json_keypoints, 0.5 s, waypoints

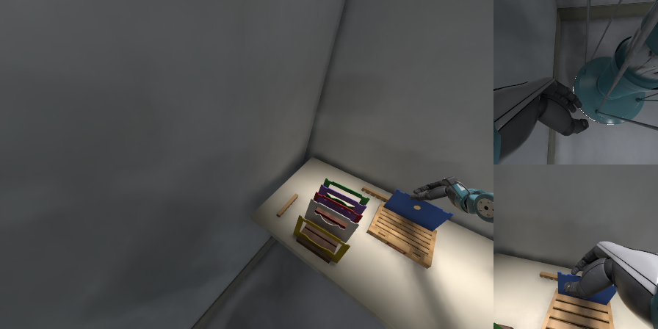R 613 -492 942, 41 40 -82, 73 -69 3, 10, tips 15 29 125, 15 65 125, 7 43 74. L -1 238 612, -60 -28 -75, -80 14 58, 26, tips 15 -26 125, 22 -67 125, 4 -67 125. Base. Camera 134 12 1424, 75 11 -66, 14 -99 0
{"right": {"points": [564.1, -539.6, 1041.0, 602.0, -481.8, 941.8, 623.6, -502.2, 942.6], "thumb": [15.1, 29.2, 124.8], "index": [15.4, 64.7, 125.0], "middle": [6.6, 43.2, 73.8]}, "left": {"points": [70.4, 271.9, 701.9, -19.6, 241.1, 625.1, 17.3, 234.7, 598.3], "thumb": [15.3, -26.1, 124.5], "index": [21.6, -66.9, 125.2], "middle": [4.1, -67.3, 124.9]}, "base": [0.0, 0.0, 0.000]}

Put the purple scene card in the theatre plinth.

{"right": {"points": [557.2, -349.6, 1034.3, 594.0, -285.6, 938.5, 616.6, -304.8, 939.0], "thumb": [14.9, 28.4, 124.8], "index": [15.3, 64.6, 125.0], "middle": [6.5, 43.0, 73.1]}, "left": {"points": [70.4, 271.9, 701.9, -19.3, 241.1, 625.0, 17.2, 234.8, 598.5], "thumb": [15.3, -26.2, 124.6], "index": [22.2, -66.8, 125.6], "middle": [4.1, -66.8, 124.9]}, "base": [0.1, 0.0, 0.000]}
